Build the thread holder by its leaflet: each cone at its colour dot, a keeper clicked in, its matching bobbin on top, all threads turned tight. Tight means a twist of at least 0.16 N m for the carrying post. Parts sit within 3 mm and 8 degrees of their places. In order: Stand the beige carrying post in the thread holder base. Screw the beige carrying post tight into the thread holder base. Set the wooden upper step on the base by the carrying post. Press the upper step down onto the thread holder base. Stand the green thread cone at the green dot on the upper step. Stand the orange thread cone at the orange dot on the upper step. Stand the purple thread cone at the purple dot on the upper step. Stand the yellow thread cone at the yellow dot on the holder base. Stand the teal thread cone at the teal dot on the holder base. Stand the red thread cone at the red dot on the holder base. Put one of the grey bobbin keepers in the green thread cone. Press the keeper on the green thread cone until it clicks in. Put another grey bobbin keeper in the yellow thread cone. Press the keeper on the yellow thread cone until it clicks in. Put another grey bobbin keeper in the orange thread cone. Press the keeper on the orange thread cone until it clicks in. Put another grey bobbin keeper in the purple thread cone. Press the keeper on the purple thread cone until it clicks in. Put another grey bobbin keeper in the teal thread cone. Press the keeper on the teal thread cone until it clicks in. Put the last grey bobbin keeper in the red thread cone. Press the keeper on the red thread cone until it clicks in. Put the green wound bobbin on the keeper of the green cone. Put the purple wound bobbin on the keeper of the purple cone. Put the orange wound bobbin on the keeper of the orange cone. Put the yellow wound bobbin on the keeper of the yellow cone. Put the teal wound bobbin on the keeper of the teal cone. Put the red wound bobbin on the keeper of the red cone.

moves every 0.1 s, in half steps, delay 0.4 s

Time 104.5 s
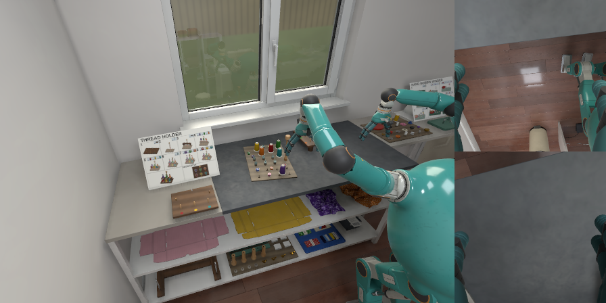C534 R691666521500600500400500493126t500425646i512574647m488574647e761620501 L575648469500600499600500508126t500575645i512426647m488426647e578611398

hold
R500494500e497510506 L500494500
R499478498e496520514 L501480497e495488498
R499460498503500501500e492518514 L501462497503500501500e489476497
R502446499e489504509 L499448498e487466498
R501440497e483492503 L501442497e489460501
R499446498e483486498 L502446499e489460504
R500454500e485484494 L500454500e489462504
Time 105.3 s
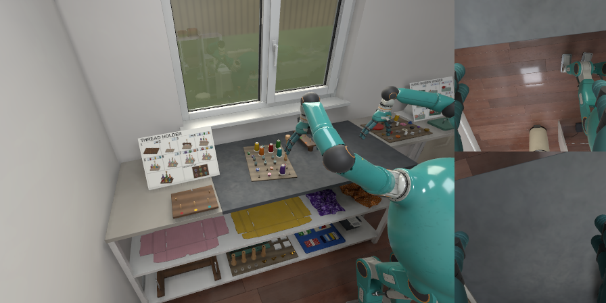C534 R691663521500600500400500493126t500425646i512574647m488574647e761622503 L575645468500600500600500508126t500575645i512426647m488426647e578610398

R501464502e487486493 L499462503e489464504
R499478503e489494492 L499476503e486466503
R499498503497500499500e488510495 L500494504497500499500e489478504
R499508503e493514499 L500504504
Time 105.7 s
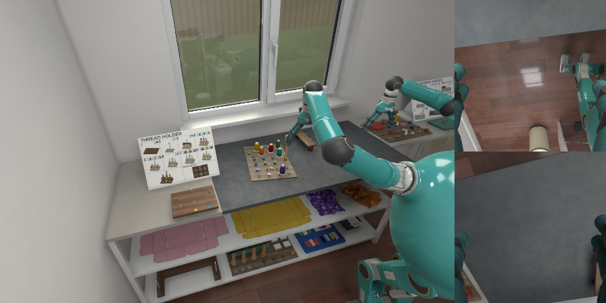C534 R691651520500600502400500493126t500425646i512574647m488574647e758621503 L575634468499600501600501508126t500575645i512426647m488426647e576602398

hold
hold
hold
hold
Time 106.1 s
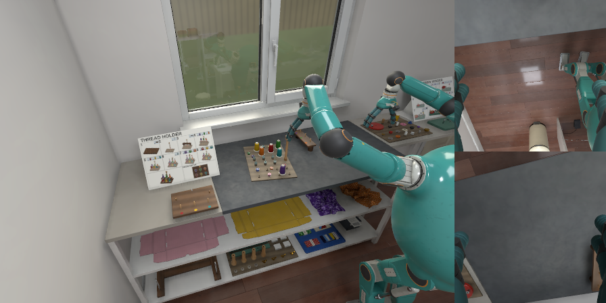C534 R691647521500600500400500493126t500425646i512574647m488574647e755619502 L575629469500600499600500508126t500575645i512426647m488426647e573595398

hold
hold
hold
hold
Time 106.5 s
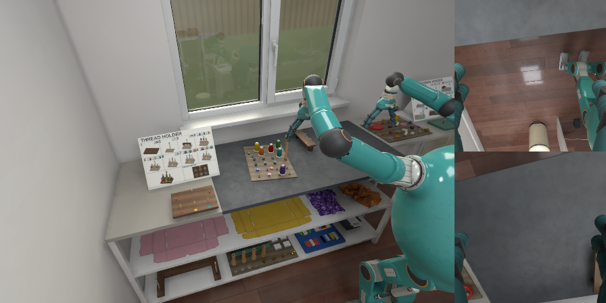C534 R691647521500600500400500493126t500425646i512574647m488574647e755621502 L575629469500600499600500508126t500575645i512426647m488426647e573595399

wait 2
B500502501
B501505504
B502509506
B502513509
B503516512
B504520514
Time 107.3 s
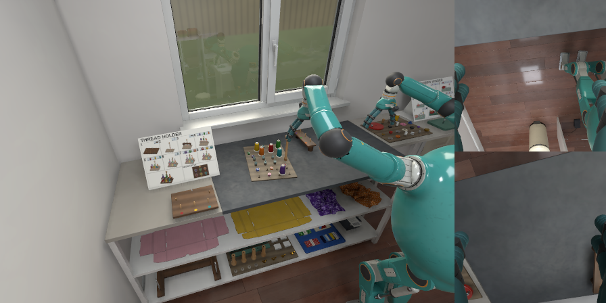C534 R691647521500600500400500493126t500425646i512574647m488574647e755620502 L575629469500600500600500508126t500575645i512426647m488426647e573595399

B504523516
B504526519
B505529521
B506531523
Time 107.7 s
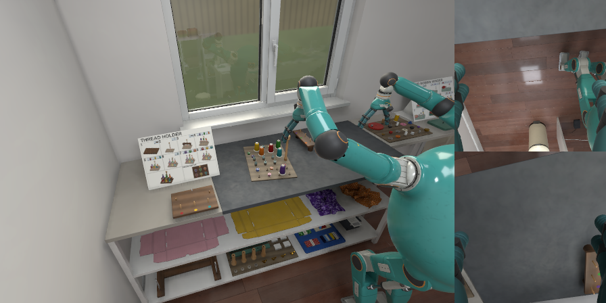C534 R682647521500600500400500490126t500425646i512574647m488574647e747620504 L568629466500600500599500510126t500575645i512426647m488426647e567595396

B506533524
B506535525
B506537526
B506538527
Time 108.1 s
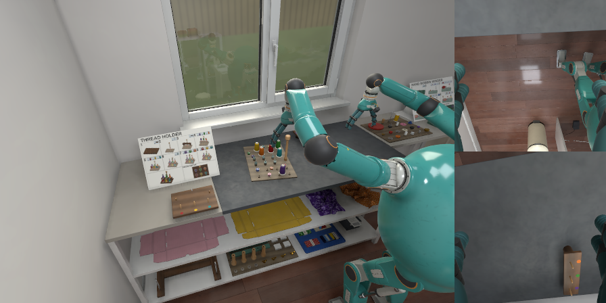C534 R664647521500600500401500485126t500425646i512574647m488574647e730620507 L553629459500600500599500516126t500575645i512426647m488426647e557595389

B506539528
B506539528
B507539528
B507538528
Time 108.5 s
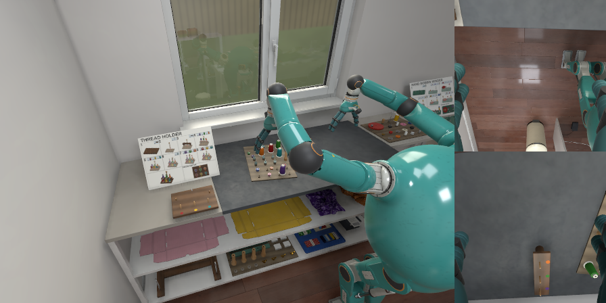C534 R640647519500600500403500477126t500425646i512574647m488574647e707620510 L534629449500600500597500523126t500575645i512426647m488426647e543595380

B506538527
B506536526
B506535525
B506533524
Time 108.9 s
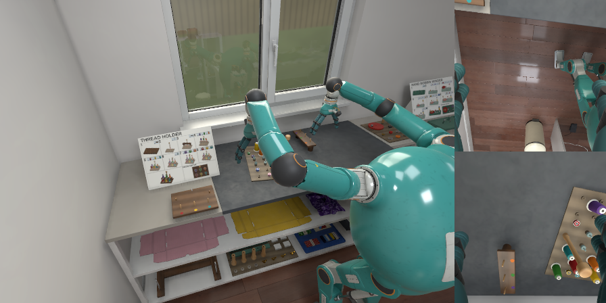C534 R613647514500600500405500469126t500425646i512574647m488574647e680620511 L513629436500600500595500531126t500575645i512426647m488426647e528595367

B505531522
B505528520
B504525518
B504522516
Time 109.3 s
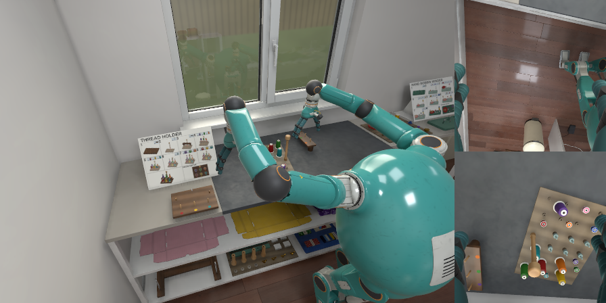C534 R588647508500600500408500462126t500425646i512574647m488574647e655620511 L495629422500600500592500539126t500575645i512426647m488426647e515595355

B503519513
B503515511
B502511508
B501508506
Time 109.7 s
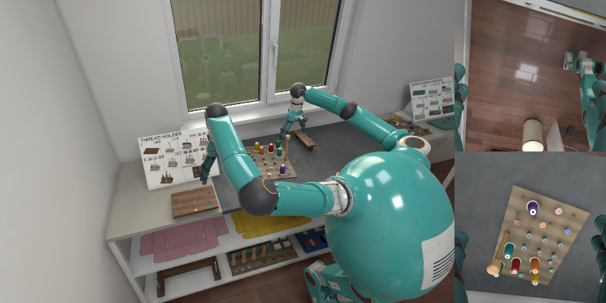C534 R569647502500600500410500456126t500425646i512574647m488574647e636620509 L481629410500600500590500544126t500575645i512426647m488426647e506595345

hold
B501502502
B503504504
B506509508
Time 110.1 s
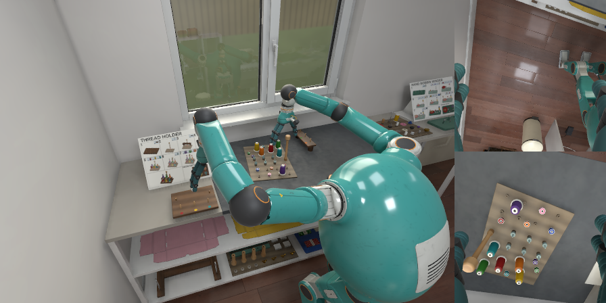C534 R559647498500600500412500453126t500425646i512574647m488574647e626620507 L474629403500600500588500548126t500575645i512426647m488426647e501595339

B509514511
B512518515
B515522519
B517526522
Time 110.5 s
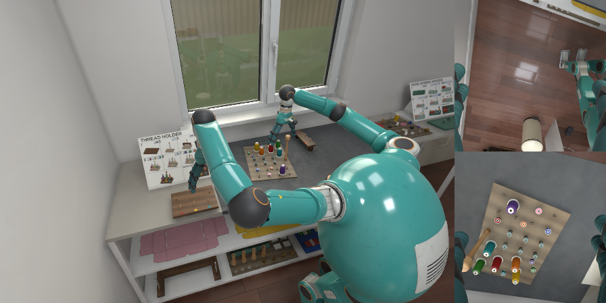C534 R557647497500600500412500452126t500425646i512574647m488574647e623620507 L473629402500600500587500548126t500575645i512426647m488426647e500595337

B519529524
B520532527
B522534529
B523536531
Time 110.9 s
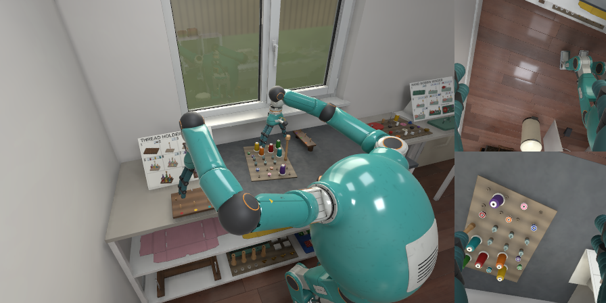C534 R543647495500600500414500448126t500425646i512574647m488574647e609620508 L464629396500600500585500552126t500575645i512426647m488426647e493595333

B524537532
B524538533
B525539533
B525539533
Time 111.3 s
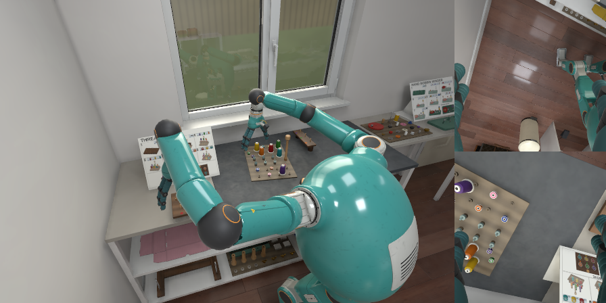C534 R519647490500600500419500442126t500425646i512574647m488574647e584620508 L448629385500600500581500559126t500575645i512426647m488426647e483595324

B524538532
B523537531
B522535530
B521532528
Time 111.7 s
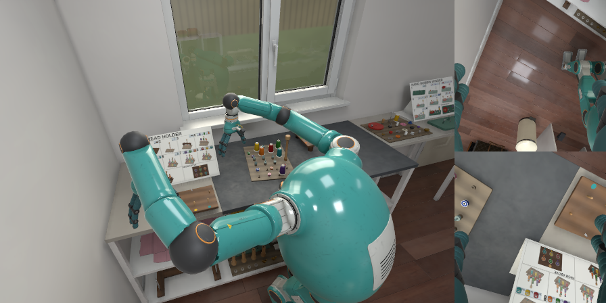C534 R490647481500600500425500434126t500425646i512574647m488574647e553620505 L430629369500600500575500566126t500575645i512426647m488426647e470595312

B519529526
B517526523
B515523519
B512519516
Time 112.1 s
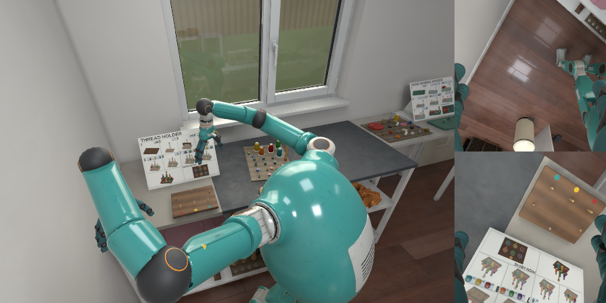C534 R463647469500600500432500427126t500425646i512574647m488574647e524620499 L413629352500600500568500573126t500575645i512426647m488426647e460595299

B509515513
B507510509
B504506505
hold
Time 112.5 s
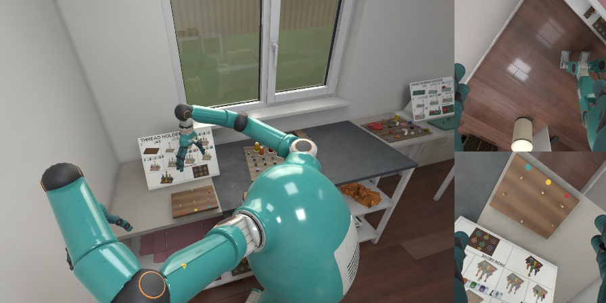C534 R444647459500600500437500422126t500425646i512574647m488574647e502620493 L403629339500600500563500578126t500575645i512426647m488426647e453595290

hold
hold
hold
hold
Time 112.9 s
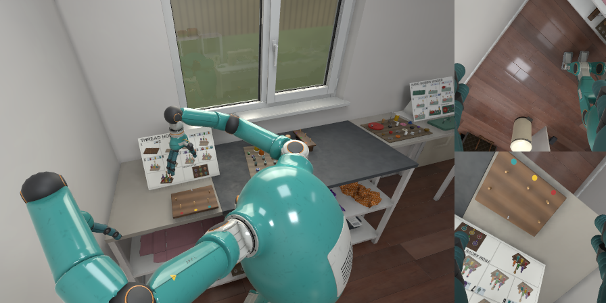C534 R437647454500600500439500421126t500425646i512574647m488574647e494620490 L399629333500600500560500580126t500575645i512426647m488426647e450595285

R521502513500502500500t500502500i500498500m500498500e522488522
R546502529500504500500t500511500i500489500m500489500e548472545
R575502548500508500500t500512500i500488500m500488500e583458566
R596504561500510500500t500510499i500489499m500489499e609448572
